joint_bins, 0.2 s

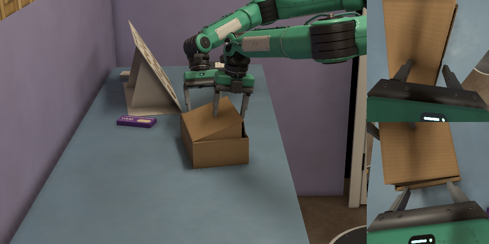R joints 75 37 -88 77 106 -62 -57, 684 -141 87, 0 52 -86, 100 -1 0, 88. L joints 89 15 -102 86 81 -74 -18, 635 1 117, 16 -1 -99, -99 2 -16, 73. Torso joints 632. Base. Camera 986 1602 727, -12 -92 -36, -99 15 -4

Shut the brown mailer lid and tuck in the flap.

127 128 128 128 128 128 128 205 124 128 131 124 138 123 121 162 130 128 128 128
